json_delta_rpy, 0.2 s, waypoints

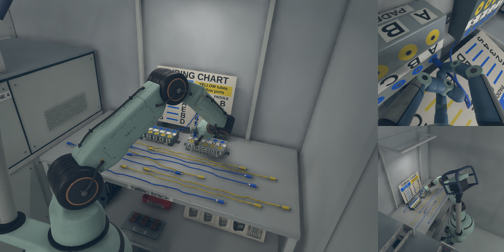R 596 -183 75, 56 60 -58, 37 44 82, 16, tips 0 28 101, 9 6 143, -8 5 143. Base. Camera -447 -423 712, 84 23 -49, 28 -96 4

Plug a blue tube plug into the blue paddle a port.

{"arm": {"position": {"x": 0.0, "y": 0.1, "z": -9.3}, "rotation": {"roll": 0.0, "pitch": 0.7, "yaw": -0.1}, "grip": 0.01, "thumb": {"thumb_x": 0.0, "thumb_y": -0.1, "thumb_z": 1.1}, "index": {"index_x": -13.1, "index_y": -7.0, "index_z": -8.4}, "middle": {"middle_x": 13.8, "middle_y": -6.0, "middle_z": -9.3}}, "base": {"forward": 0.3, "left": 0.0, "turn_left": 0.0}}
